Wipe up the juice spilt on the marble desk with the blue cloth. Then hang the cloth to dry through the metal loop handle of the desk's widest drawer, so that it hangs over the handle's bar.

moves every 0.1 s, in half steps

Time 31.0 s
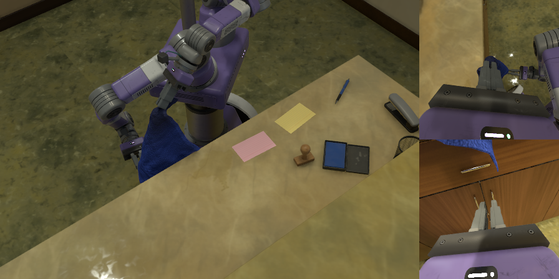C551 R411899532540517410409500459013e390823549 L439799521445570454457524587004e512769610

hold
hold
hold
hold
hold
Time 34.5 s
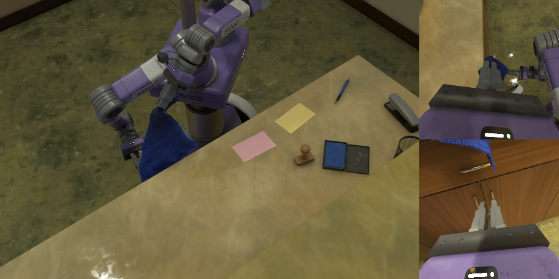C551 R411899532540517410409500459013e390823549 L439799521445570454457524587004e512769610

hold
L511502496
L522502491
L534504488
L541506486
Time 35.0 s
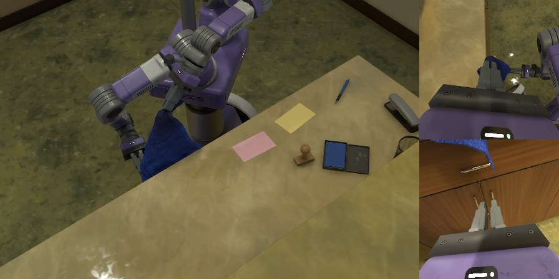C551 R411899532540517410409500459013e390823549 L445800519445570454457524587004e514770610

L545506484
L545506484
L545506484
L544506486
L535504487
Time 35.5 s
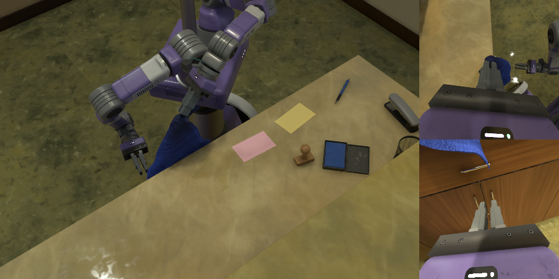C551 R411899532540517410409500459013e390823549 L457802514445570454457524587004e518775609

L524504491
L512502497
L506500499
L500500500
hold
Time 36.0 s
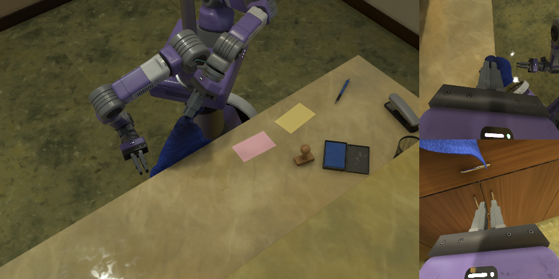C551 R411899532540517410409500459013e390823549 L459802514445570454457524587004e519776609

hold
hold
hold
hold
hold
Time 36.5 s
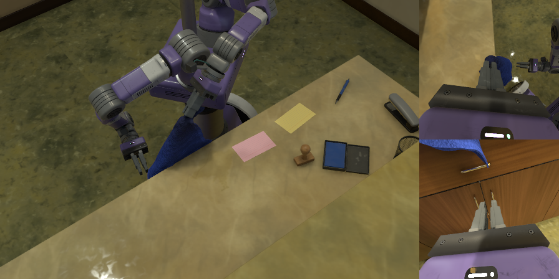C551 R411899532540517410409500459013e390823549 L459802514445570454457524587004e519776609

hold
R500488497
R498472493500502500500
R497450488
R497432485
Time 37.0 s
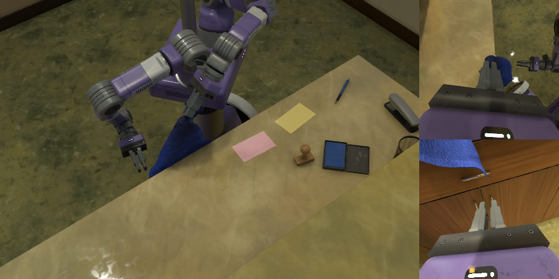C551 R411891530539518410408500460013e390817548 L459802514445570454457524587004e519776609

R497422485
R498422483
R508430476
R520444470498496499500
R534466466498490499500
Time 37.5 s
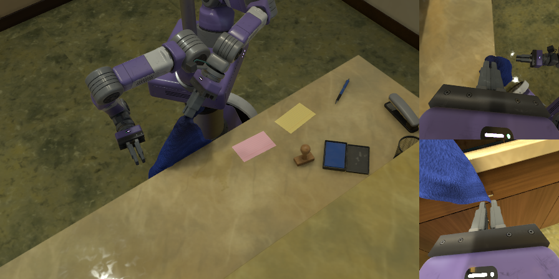C551 R414873524541517411409500458013e394797542 L459802514445570454457524587004e519776609

R542484464500488500500
R546494467500488500500 L498498499
R546498467500490500500 L497494498
R541498466500490500500 L495490496
R540496465500492500500 L495490496
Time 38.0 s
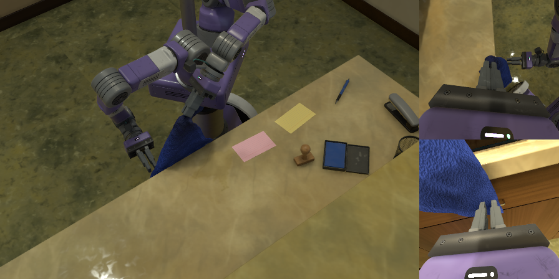C551 R426871514550517415414500449013e402792535 L458801513445570454457524587004e517775608

R540496465500492500500 L495488496
R540498465500492500500 L495488496
R538498464500492500500 L495488496
R537498465500492500500 L495490496
R533498470500494500500 L494492498
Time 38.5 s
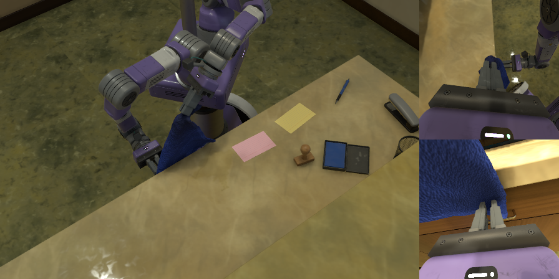C551 R436870504557517419418500443013e409789530 L457798512445570454457524587004e515775607

R528498473500496500500 L497494498
R523498477 L498496499
R517500481
R515500484
R513500487
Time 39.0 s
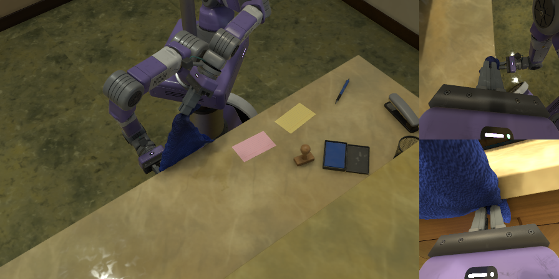C551 R441870499557518420419500442013e413788527 L457797512445570454457524587004e514774607

R509500492
R509500492
hold
hold
R509500492500498500500
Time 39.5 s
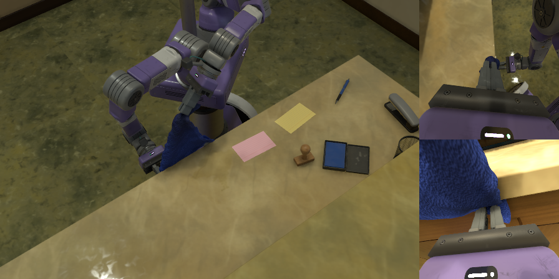C551 R441870499557518420419500442013e413788527 L457797512445570454457524587004e514774607

hold
hold
L502500497
hold
hold
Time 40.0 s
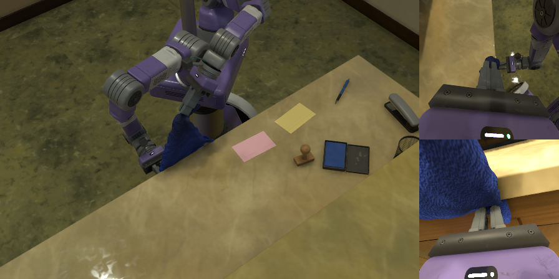C551 R441870499558517420419500442013e413788527 L457797512445570454457524587004e514775607

hold
hold
hold
R506506495 L498506503
R505514496 L494514505
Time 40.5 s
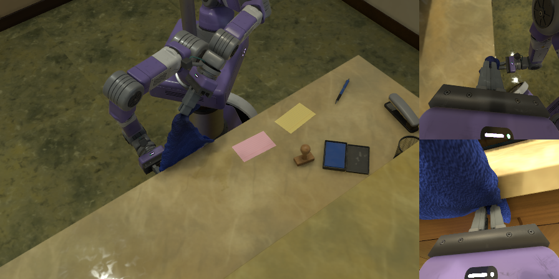C551 R441871499558517420419500441013e413788527 L456798512445570454457524587004e514775607

R505522496 L491522506
R505526496 L488526506
R505528496 L487528507
R505528496 L487528507e506498505
R505528496 L487528507
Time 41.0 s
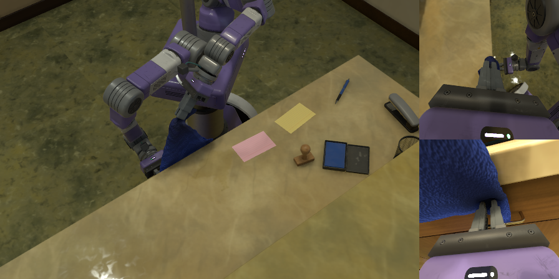C551 R441877499558517420419500441013e411794526 L453805514445570454457524587004e516775608

R505528496 L487526507
R505526496 L490524507
R504522498 L492518504
R495512506 L496510502
R483504515
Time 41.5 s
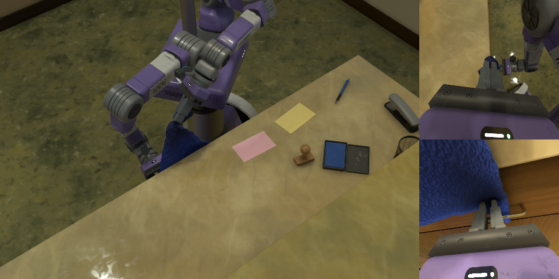C551 R441882500558517420419500441013e410800526 L450810516445570454457524587004e518776609

R470500530
R460502540
R459518534495500496500
R462536524492500494500
R468548516490500493500
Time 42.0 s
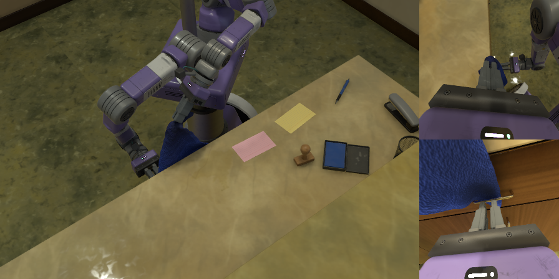C551 R431887508558513420419500441013e404807531 L450810515445570454457524587004e518776609

R474548511490500493500
R480540507492500494500
R486530505492500497500
R493516502
hold
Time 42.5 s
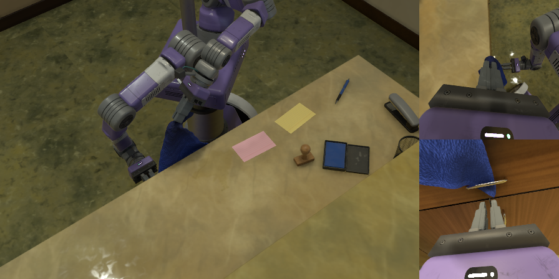C551 R427896510559505419419500441013e400821536 L450810516445570454457524587004e518776609

hold
hold
hold
L499500502
hold
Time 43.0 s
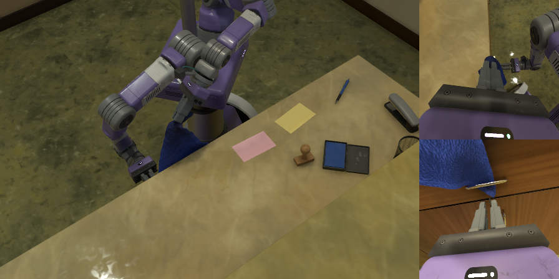C551 R427896510559505419419500441013e400821536 L450810516445570454457524587004e518776609

hold
hold
hold
hold
hold
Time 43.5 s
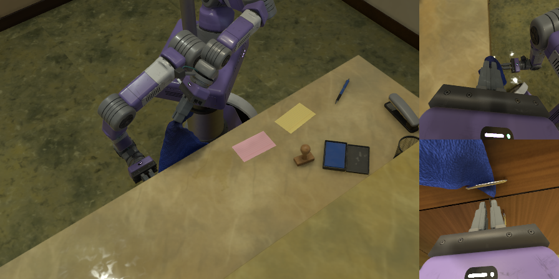C551 R427896510559505419419500441013e400821536 L450810516445570454457524587004e518776609

R506498492500500500540
R512498481500500500540
R518496473500500500540
R522494471501500498540
R522494471501500498540
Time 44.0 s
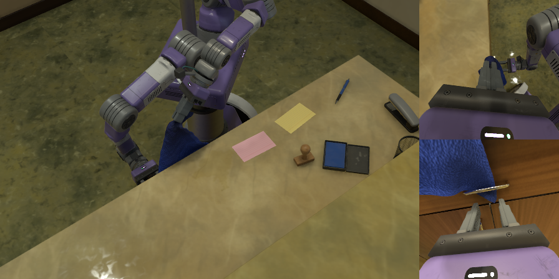C551 R431895504559505419419500441050e402819533 L450810516445570454457524587004e518776609

R522496471
R523496470
R522496471
R519494475
R516494479
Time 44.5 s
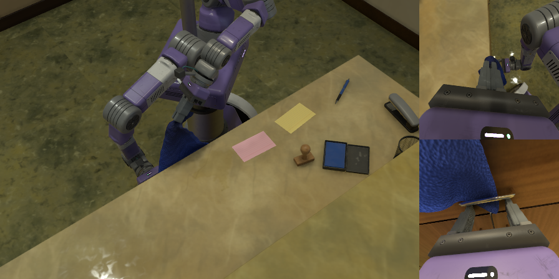C551 R437893496559505419419500441068e406817530 L450810516445570454457524587004e518776609

R509498489
hold
hold
R500500500500500500460
R500500500500500500460
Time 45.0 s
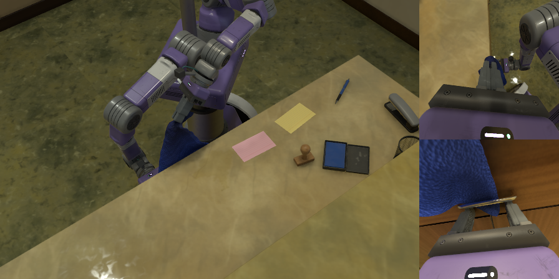C551 R437893495559505419419500441066e407816529 L450810516445570454457524587004e518776609

R500500500500500500460
R500500500500500500460
R500500500500500500460
R500500500500500500490
R500500500500500500490
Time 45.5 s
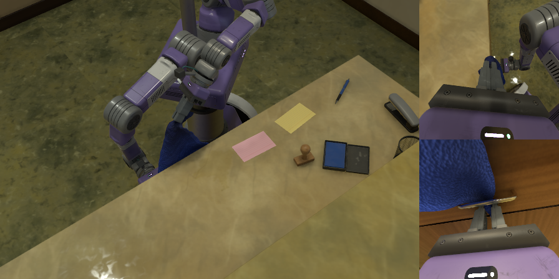C551 R437893495559505419419500441008e407816529 L450810516445570454457524587004e518776609

R500500500500500500492
R500500500500500500495
hold
hold
hold
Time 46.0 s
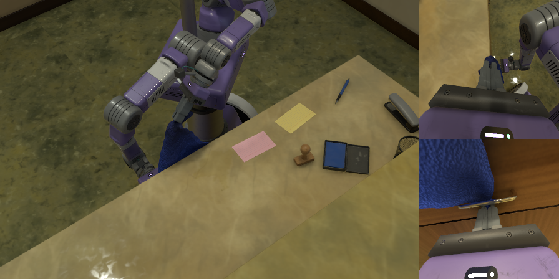C551 R437893495559505419419500441004e407816529 L450810516445570454457524587004e518776609

hold
hold
hold
L494510501501502498500
R499502502 L488522503503504500500
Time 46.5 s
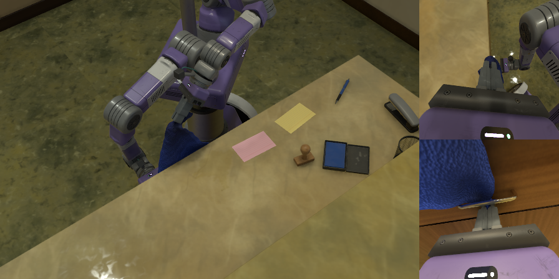C551 R437893495559505419419500441004e407816529 L449811516445570455458523588004e517776608

R496512505503500502500 L477538507504506501500
R496526509506500505500 L470552510506506502500
R495538514510500507500 L464560510509508502500
R493548515511500509500 L464560510510508503500
R493554515513502510500 L464560510510508503500
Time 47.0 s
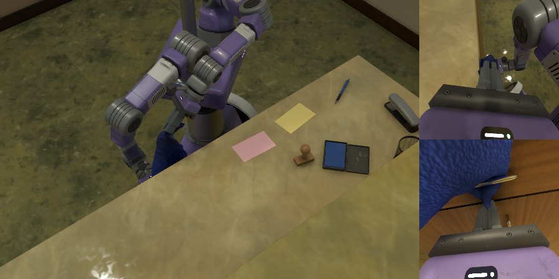C551 R436903499558515420419500441004e407820530 L441826518441572463462516591004e515783604

R495556514513504510500 L466560512509508504500
R494560511511504509500 L466560512509508504500
R494564508512504507500 L466560512509508502500
R496564509512506507500 L464560510509508502500
R494564508511506509500 L466560512510506503500
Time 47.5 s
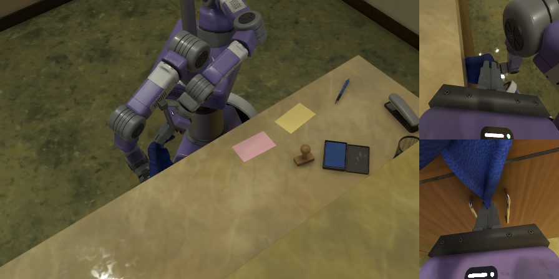C551 R434920501553528420417500445004e408829531 L431843521437573474468507595004e510793599

R495564506511506509500 L466558512510506503500
R495562506512506507500 L467554510510508503500
R495550506511506506500 L476542509
R496536505508504506500 L485528506504504501500
R498518503 L495512504
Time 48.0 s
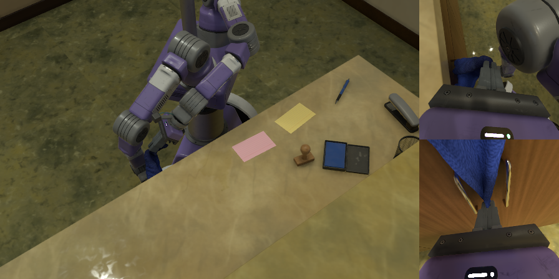C551 R433933503548537420414500448004e410838534 L425854523435573481472500596004e504802596

R499506502
L499500502
hold
hold
hold
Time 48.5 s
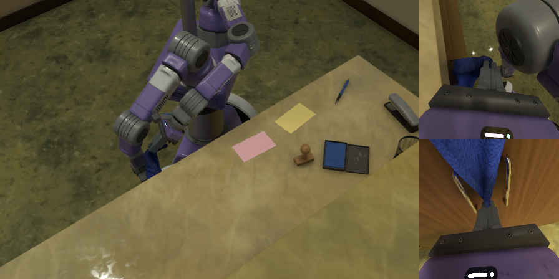C551 R433933503548537421414500448004e410838534 L425854523435573481472500596004e504802596

R500500500500500500534
hold
hold
hold
hold
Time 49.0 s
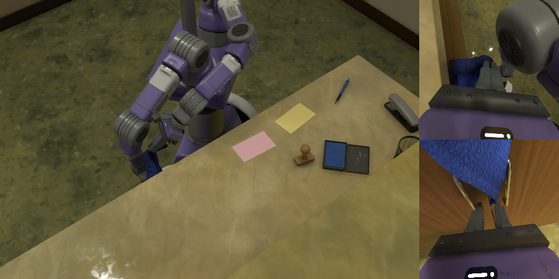C551 R433933503548537421414500448034e410838534 L425854523435573481472500596004e504802596

hold
hold
R493500502500502500500
R483500509500504500500
R463500519500506500500
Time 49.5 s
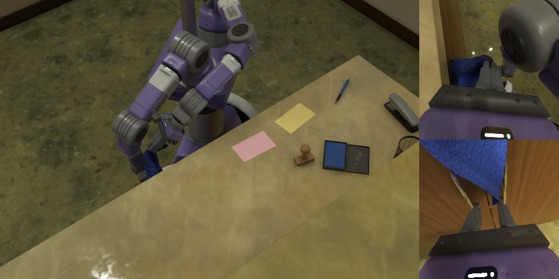C551 R430933504546537420413500450038e409838534 L425854523435573481472500596004e504802596

R444500530500510500500
R452500526500510500500e483506519
R477500513 Le502508501
Le503518500
R480498507500504500500 L496506505502500501500
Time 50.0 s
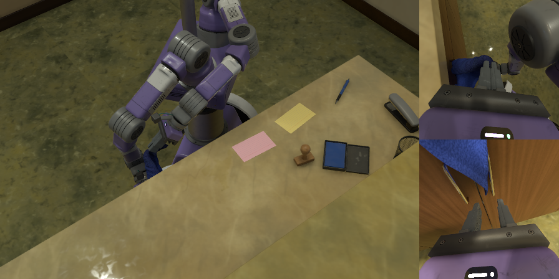C551 R422933509542537417411500455038e405839538 L424854523435573481472500596004e505804596

R444498520498512499500 L491514508502498501500
R417496527498518499500e482512524 L484532518502494501500
R403492524497520500500e482508524 L476546525500490500500
R399488516496524499500e476504532 L473558529500488500500
R392486513494526498500e478504531 L471562528500488500500
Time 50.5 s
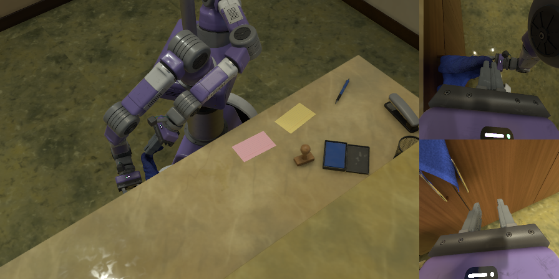C551 R398931515526535410404500472038e400840546 L419866529436573476464500593004e506805597

R397486509494524498500e484508528 L473568525503488500500
R406488508496524499500e484506528 L478570519503486500500
R424490507496520499500e491506518 L482572514500486500500
R450494507497514500500e498508509 L487574507500486500500
R475498503 L493576500501486498500
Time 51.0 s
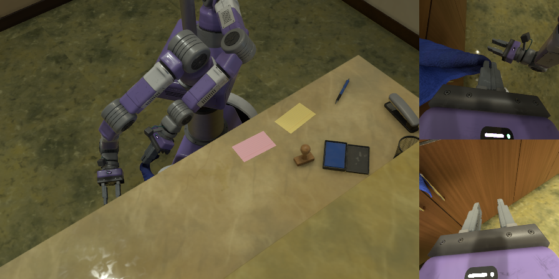C551 R377928517510531406401500489038e396842551 L414886533440574468453500588004e500808595

R490498500 L498574493501484498500
L501574488500484500500e468536496
L506572482500486500500e477554500
L506564482500488500500e482552504
L504546485500490500500e485540503
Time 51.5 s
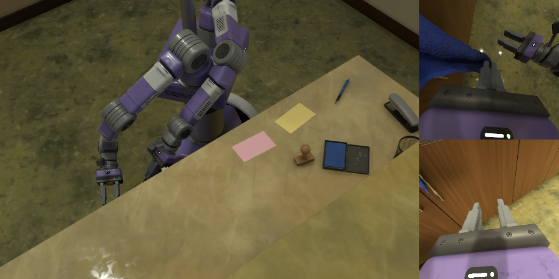C551 R377928517510531406401500489038e396842552 L414905530445574462443500582004e493819595

L502528491
L502510494500496500500
hold
hold
hold
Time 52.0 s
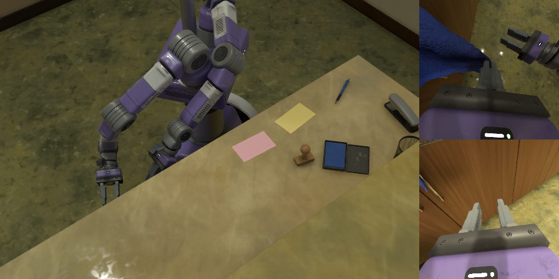C551 R377928517510531406401500489038e396842552 L415907529446574461441500581004e491822595

L500498500500500500540
L500500500500500500540
L501500498500498500540
L501500498500498500540
L500500500501500498540
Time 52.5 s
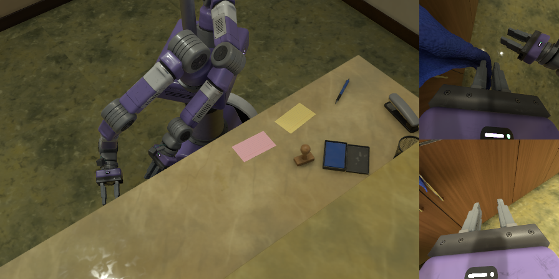C551 R377928517510531406401500489038e396842552 L415907529446574460441500581024e491821595

L500500500501500498540
hold
hold
hold
hold
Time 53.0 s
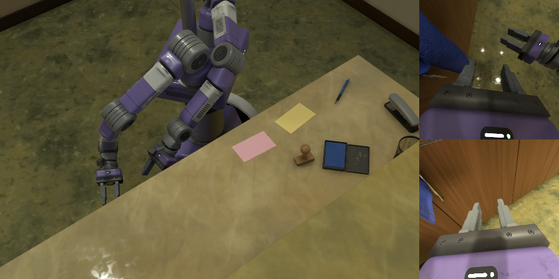C551 R377928517510531406401500489038e396842552 L415907529446575461441500581056e491821595

L502498501
L506490505
L513478513e517466498
L517458518e524444498
L515438519e528434499
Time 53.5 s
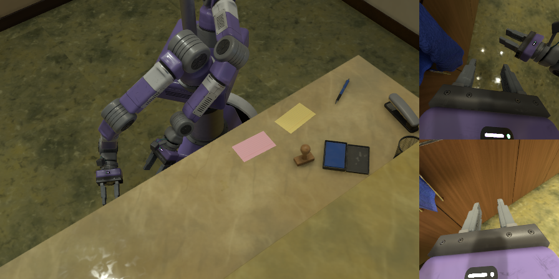C551 R377928517510531406401500489038e396842552 L417900531446574460441500581056e494814594

L503424510e520432503
L492416501e515444504
L485412496
R500500500 L485412496
L485414496
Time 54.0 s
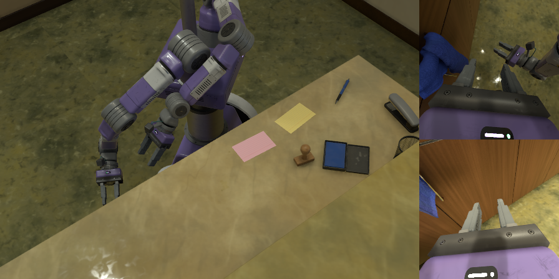C551 R377928517510531406401500489038e396842552 L415876531446574460441500581056e498798595

L486420495
L490440497
L494462498
L496482499
hold
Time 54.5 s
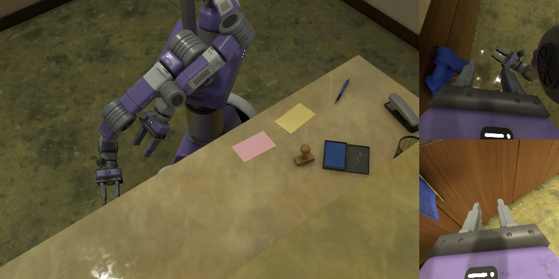C551 R377928517510531406401500489038e396842552 L413865531446575461441500581056e499792597

hold
hold
hold
hold
hold
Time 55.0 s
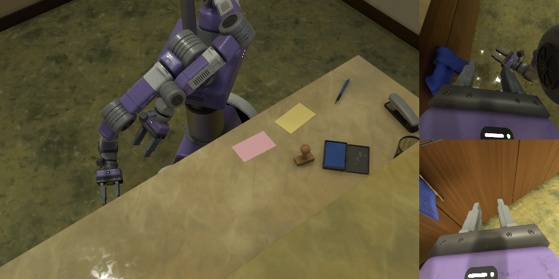C551 R377928517510531406401500489038e396842552 L413865531446575461441500581056e499792597

hold
hold
hold
hold
hold
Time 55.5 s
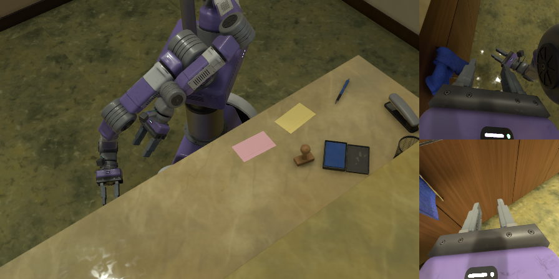C551 R377928517510531406401500489038e396842552 L413865531446575461441500581056e499792597

hold
hold
hold
hold
hold
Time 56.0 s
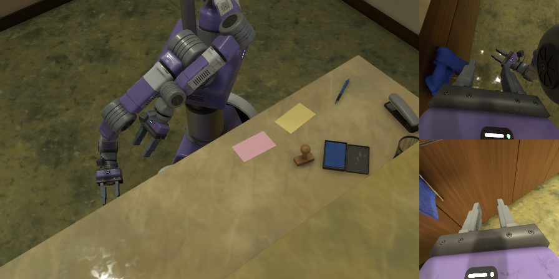C551 R377928517510531406401500489038e396842552 L413865531446575461441500581056e499792597

hold
hold
hold
hold
hold
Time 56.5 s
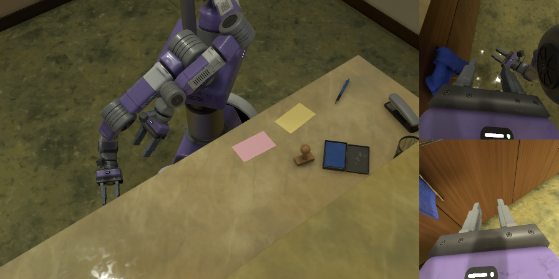C551 R377928517510531406401500489038e396842552 L413865531446575461441500581056e499792597

done
